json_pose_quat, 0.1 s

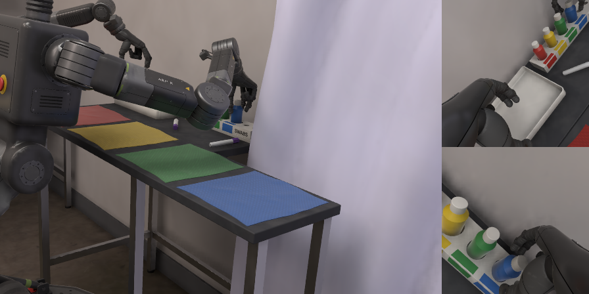R 665 -117 86, 0 0 -100, 99 17 0, 56, tips 15 11 125, 24 82 126, 6 82 126, -10 40 66, -21 39 60. L 503 264 170, 0 -1 -100, -94 35 0, 62, tips 15 -8 124, 23 -85 126, 6 -86 125, -10 -40 66, -22 -39 59. Base. Camera -506 -1336 445, 65 71 -28, 75 -66 7
{"right": {"position": [0.665, -0.117, 0.086], "rotation": [0.001, 0.645, 0.764, 0.001], "gripper": 0.056, "thumb": [0.015, 0.011, 0.125], "index": [0.024, 0.082, 0.126], "middle": [0.006, 0.082, 0.126], "ring": [-0.010, 0.040, 0.066], "little": [-0.021, 0.039, 0.060]}, "left": {"position": [0.503, 0.264, 0.170], "rotation": [0.002, 0.569, -0.822, 0.003], "gripper": 0.062, "thumb": [0.015, -0.008, 0.124], "index": [0.023, -0.085, 0.126], "middle": [0.006, -0.086, 0.125], "ring": [-0.010, -0.040, 0.066], "little": [-0.022, -0.039, 0.059]}, "base": [0.000, 0.000, 0.000]}

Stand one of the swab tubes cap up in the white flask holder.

{"right": {"position": [0.664, -0.117, 0.112], "gripper": 0.055, "little": [-0.021, 0.039, 0.059]}, "left": {"rotation": [0.001, 0.569, -0.822, 0.003], "index": [0.024, -0.085, 0.126], "ring": [-0.010, -0.041, 0.066], "little": [-0.021, -0.040, 0.059]}}
